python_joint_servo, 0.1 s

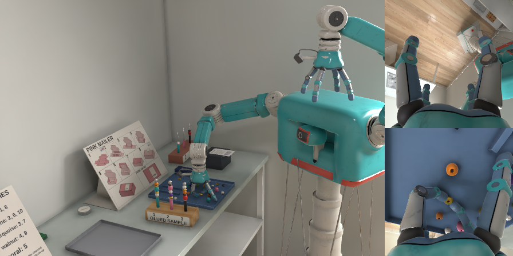R joints 49 65 -63 101 -105 76 35, 432 -346 823, 0 0 -100, -98 -19 0, 11, tips 0 -12 110, 93 0 111, 0 12 110, -92 0 112. L joints 150 61 -115 64 -42 115 -46, 401 290 1399, 1 0 -100, 25 -97 1, 126, tips 0 73 123, 73 0 123, 0 -73 123, -73 0 123. Torso joints 462. Base. Camera 1399 1105 1713, -52 -80 -31, -83 55 -4
right.servo_j([0.854, 1.137, -1.104, 1.767, -1.838, 1.331, 0.611])
right.gripper.move(0.011)
right.move_thumb(0.000, -0.012, 0.110)
right.move_index(0.093, 0.000, 0.111)
right.move_middle(0.000, 0.012, 0.110)
right.move_ring(-0.092, 0.000, 0.112)
left.servo_j([2.619, 1.061, -2.014, 1.125, -0.726, 2.012, -0.796])
left.gripper.move(0.126)
left.move_thumb(0.000, 0.073, 0.123)
left.move_index(0.073, 0.000, 0.123)
left.move_middle(0.000, -0.073, 0.123)
left.move_ring(-0.073, 0.000, 0.123)
torso.move(0.462)
base.move(0.000, 0.000, 0.000)

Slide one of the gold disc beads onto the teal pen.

right.servo_j([0.864, 1.151, -1.096, 1.784, -1.823, 1.347, 0.614])
right.gripper.move(0.000)
right.move_thumb(0.000, -0.011, 0.109)
right.move_index(0.089, 0.000, 0.114)
right.move_middle(0.000, 0.010, 0.109)
right.move_ring(-0.088, 0.000, 0.116)
